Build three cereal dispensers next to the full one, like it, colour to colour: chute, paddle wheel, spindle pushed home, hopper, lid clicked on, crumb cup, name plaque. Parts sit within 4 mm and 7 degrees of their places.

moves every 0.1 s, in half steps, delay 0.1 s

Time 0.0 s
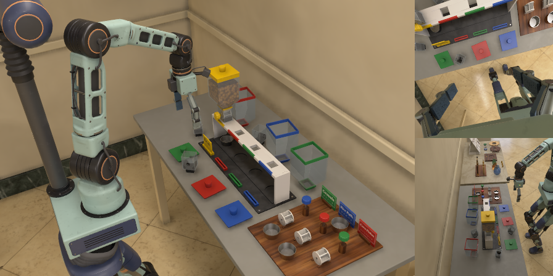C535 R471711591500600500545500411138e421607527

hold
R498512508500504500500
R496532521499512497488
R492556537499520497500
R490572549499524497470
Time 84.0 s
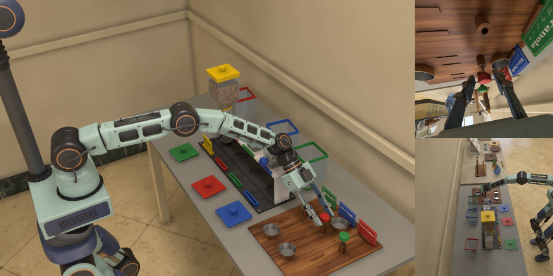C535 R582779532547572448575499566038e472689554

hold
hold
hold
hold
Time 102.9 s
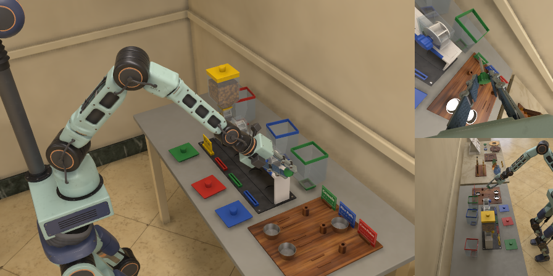C535 R553739551569570520572435478029e444627524

R471478542530518502500
R469484542531518505500
R465486545530518507500
R463490544530518507500
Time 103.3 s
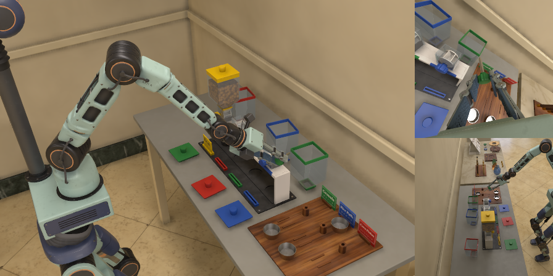C535 R546735560570566526569445453029e440623525

R462490546530516507500
R462490548529516509500
R461488549529516509500
R459490553529514509500
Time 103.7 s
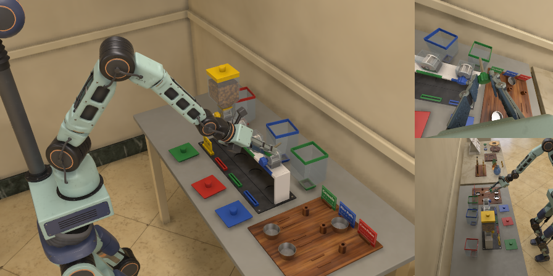C535 R537732571570564531564462434029e436620525

R456490554532516508500
R454486557531514510500
R452488561531512510500
R451494560530512511500e495498497
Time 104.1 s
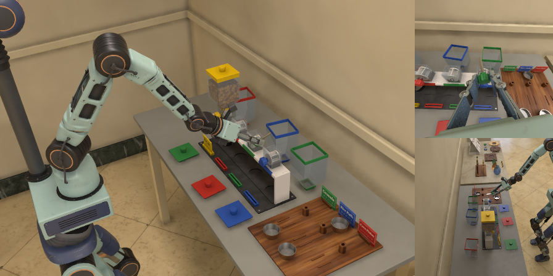C535 R527730583570560538558483420029e433618526

R447500563531514514500e498500499
R442510564530512516500
R437526564526510518500
R443554545517508520500
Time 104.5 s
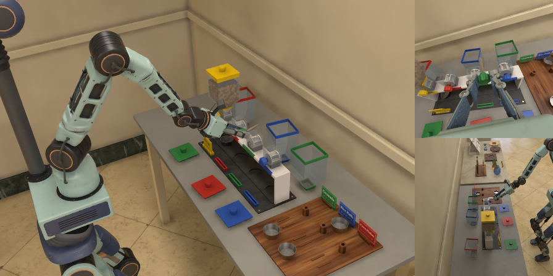C535 R515731597568558544550508414029e434619528

R449578525509504523500
R461586505501502521500
R474584493495500518500
R496562498494500511500
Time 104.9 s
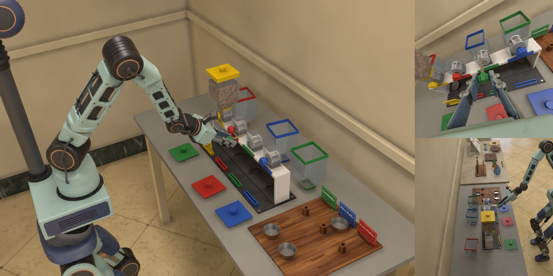C535 R505747601560566545545519413029e444626530

R513538505497500505500
R511516506
R504502502
hold
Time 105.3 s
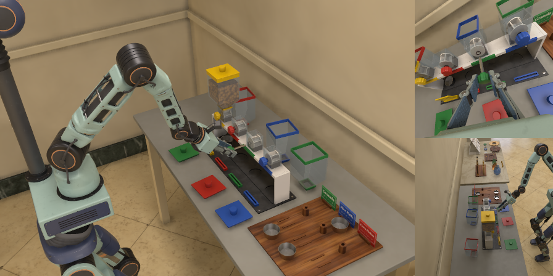C535 R506755602557569544544519412029e448630532

hold
R512500506501500503500
R522500514
R525500513502502501500
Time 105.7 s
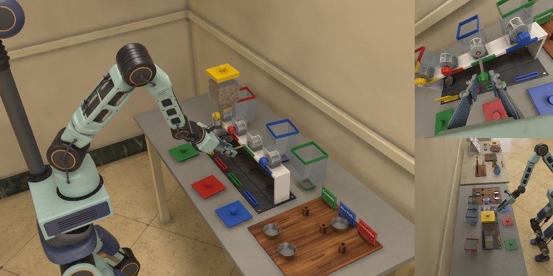C535 R508755602557569544544520412029e448630532

R521498511
R523498512500500500500
R528500515
R532502517
